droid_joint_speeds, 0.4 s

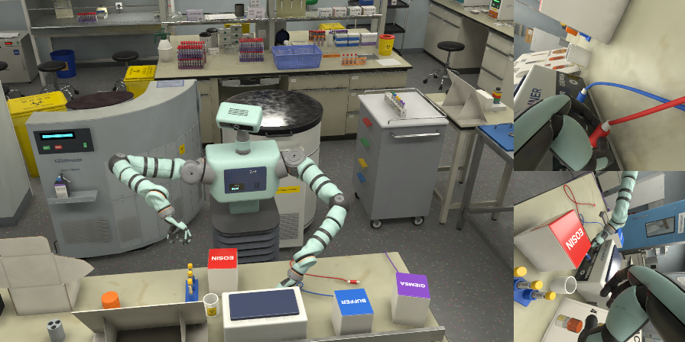R joints 29 106 -19 128 115 -45 -27, 422 -302 252, 44 -17 -88, 34 94 -1, 19, tips 14 17 90, 14 62 91, 5 36 62. L joints 74 44 -84 77 106 -34 -45, 579 81 33, 37 3 -93, -7 100 0, 3, tips 13 -28 89, 15 -49 92, 5 -38 52. Torso joints 286. Base. Camera 1919 -198 1427, -86 12 -50, 14 99 -1

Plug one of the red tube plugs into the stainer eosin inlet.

[0.01, -0.02, 0.00, 0.00, -0.01, -0.02, 0.01, 0.76, 0.000, 0.000, 0.000, 0.000, 0.000, 0.000, 0.000, 0.000, 0.000, 0.00, -0.03, 0.03, -0.07, 0.06, -0.04, -0.06, 1.00, 0.000, 0.000, 0.000, 0.000, 0.000, 0.000, 0.000, 0.000, 0.000, 0.000, 0.000, 0.000, 0.000]
